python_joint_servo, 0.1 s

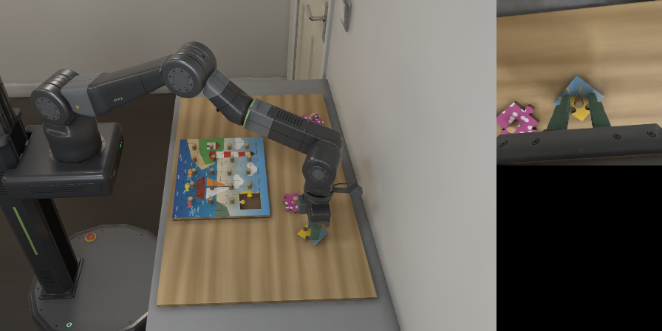R joints 23 74 30 0 76 -22, 720 -343 33, 0 0 -100, -1 -100 0, 27. Torso joints 506. Base. Camera 522 -1129 975, 3 74 -67, 100 -5 -1
arm.servo_j([0.393, 1.294, 0.515, 0.004, 1.328, -0.382])
arm.gripper.move(0.027)
torso.move(0.506)
base.move(0.000, 0.000, 0.000)

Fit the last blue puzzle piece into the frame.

arm.gripper.move(0.000)
